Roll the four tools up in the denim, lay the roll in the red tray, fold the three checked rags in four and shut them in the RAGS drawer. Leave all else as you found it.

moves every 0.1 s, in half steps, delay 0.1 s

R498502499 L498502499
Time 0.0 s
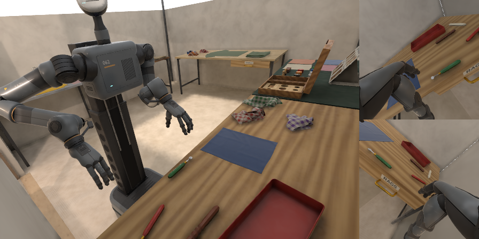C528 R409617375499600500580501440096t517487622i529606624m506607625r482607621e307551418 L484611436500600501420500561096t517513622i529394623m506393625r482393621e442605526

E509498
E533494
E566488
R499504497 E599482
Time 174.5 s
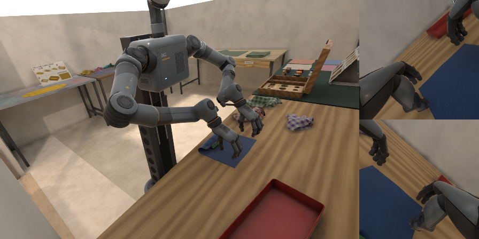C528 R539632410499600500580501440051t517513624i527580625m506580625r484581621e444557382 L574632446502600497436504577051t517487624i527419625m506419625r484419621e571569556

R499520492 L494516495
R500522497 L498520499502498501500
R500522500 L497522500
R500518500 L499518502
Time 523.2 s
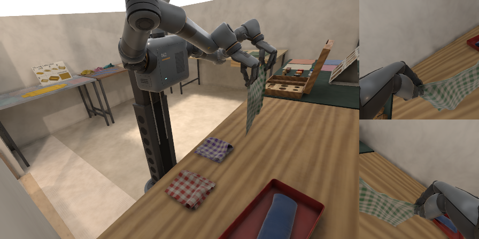C528 R567563438505600507579501439000t517542623i524553626m506548625r487548621e475489395 L605563488494600493420500560000t515458624i524448625m506448625r487452621e562560581

hold
hold
hold
hold
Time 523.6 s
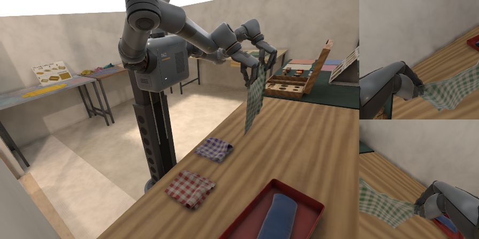C528 R567563438505600507579501439000t517542623i524553626m506548625r487548621e475489395 L605563488494600493420500560000t515458624i524448625m506448625r487452621e562560581

hold
hold
hold
R495512503 L496512505501500498500
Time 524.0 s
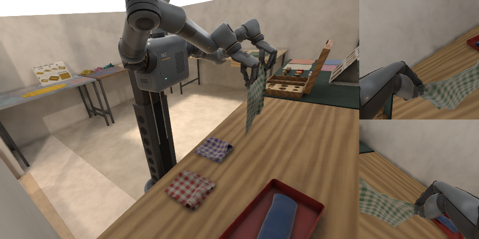C528 R567563438505600507579501439000t517542623i524553626m506548625r487548621e475489395 L605563488494600493420500560000t515458624i524448625m506448625r487452621e562560581

R488522505497500500500 L492526509
R485530506496500502500 L491538511504500498500
R488536505496500502500 L491544511
R493538502 L495544509503500497500
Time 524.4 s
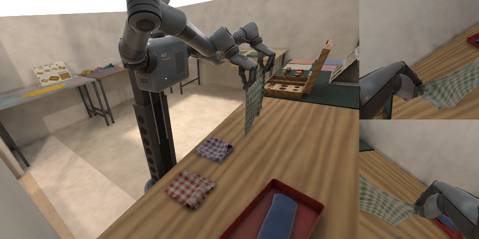C528 R565566438504600506579500439000t517542623i524553626m506548625r487548621e476490395 L604566489495600493420500560000t515458624i524448625m506448625r487452621e560562583

R497536497499500502500e510508501 L500540503
R509530489497500500500 L511534493500500497500
R520524483495500496500 L523528485497500495500
R529526475495500493500 L532524477495500493500
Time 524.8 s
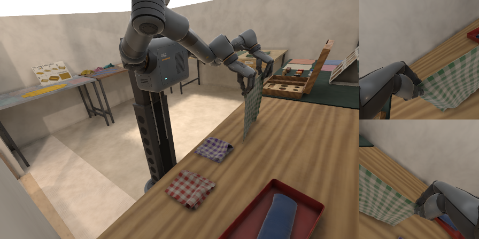C528 R565573438504600504579499439000t517543623i524553626m506548625r487548621e479492395 L604575490497600495420501560000t515458624i524448625m506448625r487452621e556564585

R534526472495500490500 L536522473494500492500
R536526473494500492500 L533524473495500493500
R531528476495500493500 L531528476495500493500
R528530479497500495500e516518500 L528530479498500493500
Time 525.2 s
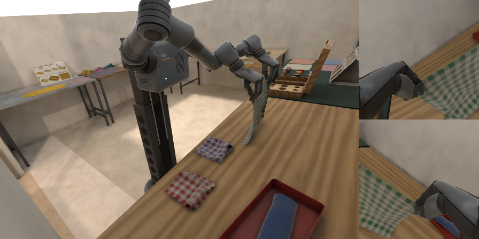C528 R572579432509600499579493439000t517542623i524553626m506548625r487548621e482497394 L611580484502600491421507560000t515458624i524448625m506448625r487452621e558566582

R525532479497500497500e517516504 L525530479498500493500
R527532481495500496500e517518504 L525530479497500495500
R527534481495500496500 L525532479497500495500
R525534479497500497500 L527532481
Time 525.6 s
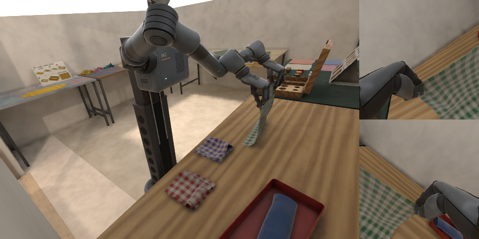C528 R578585428512599497579489440000t517542623i524553626m506548625r487548621e486501395 L617586480506599490421511560000t515458624i524448625m506448625r487452621e559569578

R525532479497500497500 L525532479498500496500
R527534481497500495500 L525532479497500495500
R527534481497500495500 L525532479
R525532479 L528532479498500496500
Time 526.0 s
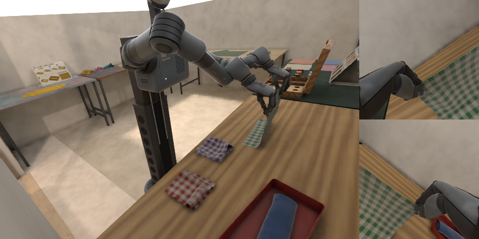C528 R584592423514599494579485440000t517542623i524553626m506548625r487548621e490507395 L623593475509599488421515560000t515458624i524448625m506448625r487452621e560572574

R528530479497500497500e516522506 L527532478497500495500
R528532479497500495500e516520509 L528530479
R527532481e515524507 L527532481497500497500
R527532481498500496500 L525530479495500496500
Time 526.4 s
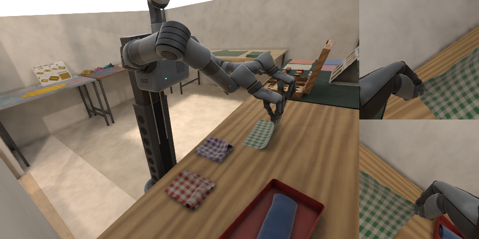C528 R590599418516598492578482440000t517542623i524553626m506548625r487548621e493512396 L630599471512598487422518560000t515458624i524448625m506448625r487452621e561575569

R527530478497500495500 L527530478
R527532478 L527530478498498496500
R527532478497500497500 L527530478498500496500
R528532479498500496500 L528530479497500495500
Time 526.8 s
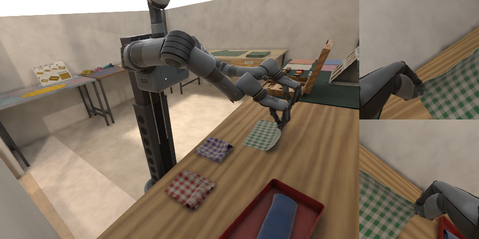C528 R596605414519598490578479441000t517542623i524553626m506548625r487548621e496519398 L635606466514598485422520559000t515458624i524448625m506448625r487452621e562578563

R525530479498500496500e514524512 L527530481
R521524484e512522510 L521524484
R516516487497500497500e508518506 L513516488498500499500
R507510495e503510503 L505510494
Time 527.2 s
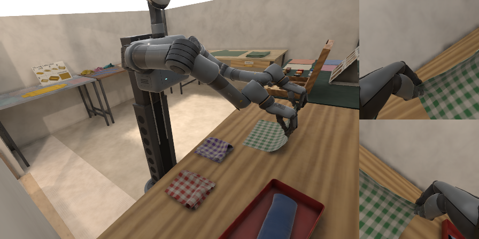C528 R602611409520597489578477441000t517542623i524553626m506548625r487548621e499525400 L641612462516597483422523559000t515458624i524448625m506448625r487452621e563579557

R500506500e500502500
hold
L500500500
hold
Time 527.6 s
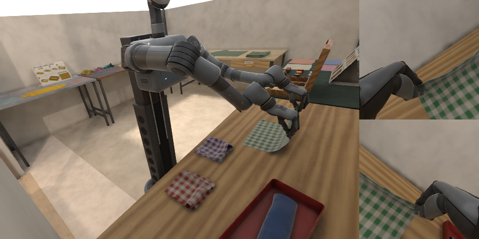C528 R603612409521597488577476442000t517542623i524553626m506548625r487548621e499526400 L642613461516597483423523559000t515458624i524449625m506448625r487452621e563580556

L500502500498500499500
R493502505500500497500 L492502506
R486502514 L486502514498500496500
R475504523498500496500 L476502522497500495500
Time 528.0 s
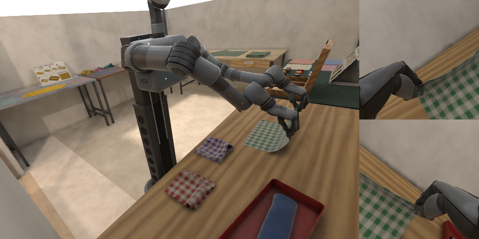C528 R602612409522597488577475441000t517542623i524553626m506548625r487548621e499526400 L642613461517597482423524559000t515458624i524449625m506448625r487452621e562580557

R468506528495500493500 L470504527497500495500
R466508528494500495500e494498492 L470506530497500495500
R468510528495500496500e497500497 L471506528495500493500
R470512527497500495500e497502497 L470510527495500496500
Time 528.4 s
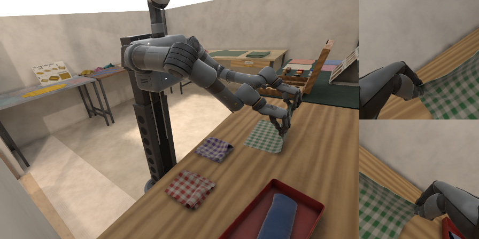C528 R596613415525596485576471442000t517542623i524553625m506548625r487548621e497527398 L636613466521596480424529558000t515458624i524449625m506448625r487452621e557582564

R467516527497500495500e497506495 L470514527495500496500
R468516525497500495500e500506497 L471514525497500495500
R468522525497500497500e498516499 L470520527497500495500
R470524527497500497500e502518501 L469524524495500496500
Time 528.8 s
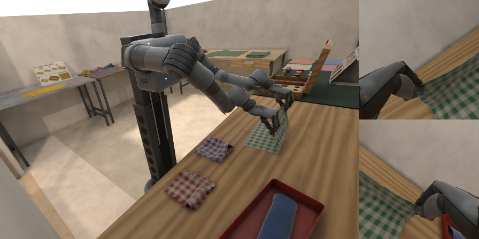C528 R590615420529594483575466443000t517542624i524552625m506548625r487548621e497528398 L630615472525594477425534557000t514458624i524449625m506448625r487452621e549584571

R471524525497500495500e505520504 L471526522497500497500
R472526524497500495500e502520504 L474526525498498496500
R472528524495500496500e503520505 L475526523497500495500e459510518
R472528524495500496500e506522508 L473530522495500496500e459514518
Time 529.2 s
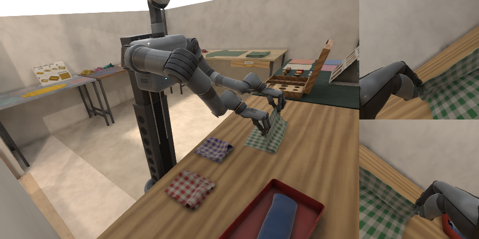C528 R583620426532593480574462444000t517542624i524552625m506548625r487548621e497532398 L624620477528593475426537556000t514458624i524449625m506448625r487452621e540587576

R472532524497500495500e505526507 L475532521495500496500e457516514
R475532521497500495500e505526510 L476532519497500495500
R477534518497500495500e502528507 L477536518497500495500
R479536516e495540503 L479536516497500495500
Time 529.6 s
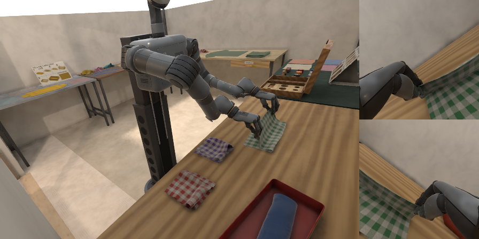C528 R578626431536591478572458445000t517542624i524552625m506548625r487548621e498537400 L618626482531591472428542555000t514458624i524449625m506448625r487452621e530590579

R480536514497500497500e489554504 L481536516
R481538513495502496500 L483538514497500497500
R484540513 L485538511495500496500
R489534509500500497500 L487534510
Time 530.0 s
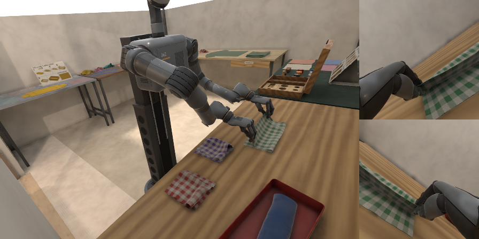C528 R573633434538589475571455446000t517542624i524552625m506548625r487548621e497547401 L614633485533589470429545554000t514458624i524449625m506448625r487452621e521593578

R493524505e493524502 L492524506
R495516503498500499500e492522501 L496516502
Re497508500
hold
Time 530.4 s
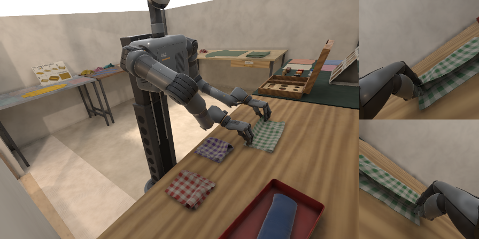C528 R571639435539588475570453446000t517542624i524552625m506548625r487548621e496553402 L612639486534589469429546554000t514458624i524449625m506448625r487452621e516595576

hold
hold
hold
R494502495 L494502498
R490504494 L490502494
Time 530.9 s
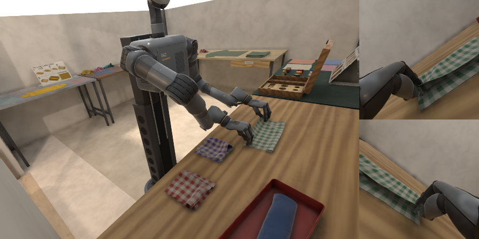C528 R571639435539588474570453446000t517542624i524552625m506548625r487548621e496553402 L612638486534589469429546554000t514458624i524449625m506448625r487452621e516595576

R491504495 L492502494
hold
L500502500
hold
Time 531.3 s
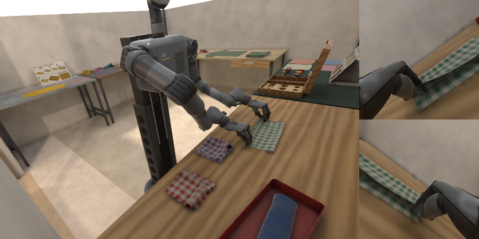C528 R570639434539588474570453446000t517542624i524552625m506548625r487548621e495553401 L611638485534589469429546554000t514458624i524449625m506448625r487452621e515596575

hold
hold
R499502502503500503500t503523490i499484494m500495497r500502500 L498502499503500503500t505476490i499515494m500507497r500498500
R499500502506500508500t501507496i500497498m500505499r499509500 L497502500506498505500t503492496i500502498m500497499r499492500
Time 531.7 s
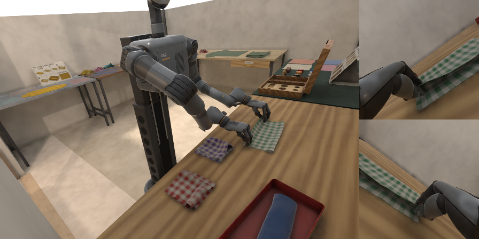C528 R570639434539588474570453446000t517542624i524552625m506548625r487548621e495553401 L611639485534589469429546554000t514458624i524449625m506448625r487452621e515596575

R497500503508500515500t500489499i501513500m500516500r498518500 L497500503509498511500t502510500i501487501m500487500r498482500
R496500505511500517500t500482500i502516500m500521501 L496502505513500516500t502516500i502482501m500484500r499485500
R496500505511500517500t500481501i502517499m500518500 L495502503514500517500t503518500i502480499m500486500r499491499
R496500502511500517500t500489501i501508499m500508500r499507500e499478492 L496502502517500517500t501511500i501490498m500494500r499493500
